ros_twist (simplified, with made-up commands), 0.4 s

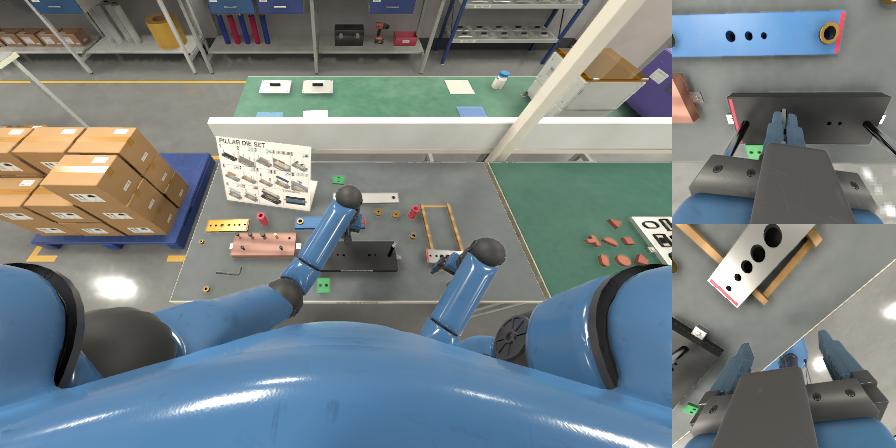R 318 -382 99, 0 0 -100, -57 -82 0, 94. L 479 -35 107, 0 1 -100, -19 -98 -1, 8. Base. Head 0 60. Camera 97 0 848, 50 0 -87, 0 -100 0

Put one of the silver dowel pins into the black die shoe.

right_twist: {linear: {x: 0.000, y: 0.000, z: 0.000}, angular: {x: 0.00, y: 0.00, z: 0.00}}
right_gripper: {position: 0.094}
left_twist: {linear: {x: -0.099, y: -0.167, z: -0.037}, angular: {x: -0.02, y: -0.01, z: -0.14}}
left_gripper: {position: 0.000}
cmd_vel: {linear: {x: 0.000, y: 0.000}, angular: {z: 0.000}}
head: {pan: 0.00, tilt: 0.00}
